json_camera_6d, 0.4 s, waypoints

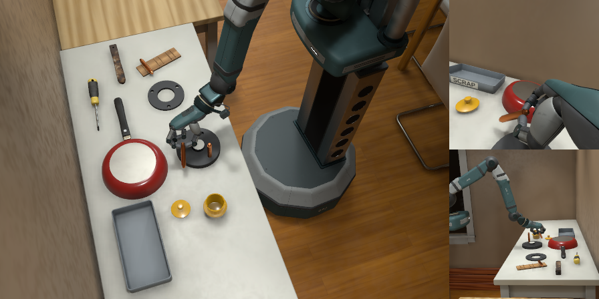R -126 -2 1404, -7 88 48, -98 4 -21, 1, tips 17 35 106, 19 58 108, 6 44 63. Base. Camera 1293, 2 -50 -87
{"arm": {"position": [-0.126, -0.002, 1.404], "rotation": [0.205, 0.482, -0.852, -0.976, 0.038, -0.213], "gripper": 0.001, "thumb": [0.017, 0.035, 0.106], "index": [0.019, 0.058, 0.108], "middle": [0.006, 0.044, 0.063]}, "base": [0.000, 0.000, 0.000]}

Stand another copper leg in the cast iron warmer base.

{"arm": {"position": [-0.128, -0.012, 1.398], "rotation": [0.388, 0.615, -0.687, -0.918, 0.190, -0.349], "gripper": 0.000, "thumb": [0.019, 0.051, 0.097], "index": [0.022, 0.041, 0.096], "middle": [0.006, 0.044, 0.063]}, "base": [0.000, 0.000, 0.000]}
